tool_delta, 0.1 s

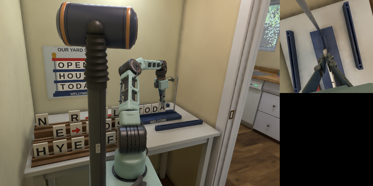R 190 451 1229, 15 99 7, 40 0 -92, 7. Base. Camera 572, 2 30 95, 100 -6 0

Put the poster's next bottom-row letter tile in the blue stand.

R499500505500500500493
